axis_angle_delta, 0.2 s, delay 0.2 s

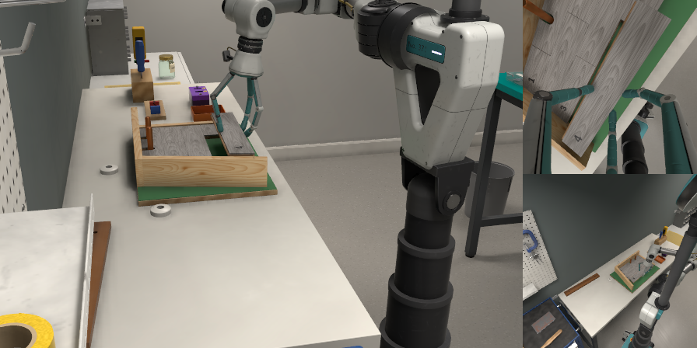R 278 -446 89, 15 -3 -99, -97 17 -16, 53, tips 0 -40 199, 23 19 198, -22 19 198. Base. Camera 783 961 614, -35 -85 -40, -93 37 1

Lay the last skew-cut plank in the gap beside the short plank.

position: 0.2 0.7 -3.0; rotation: -0.97 -0.22 -0.03 0.2; gripper: 3.9; thumb: 0.0 1.5 -0.2; index: -0.5 -0.8 -0.2; middle: 0.4 -0.9 -0.2
base: 0.0 0.0 0.0
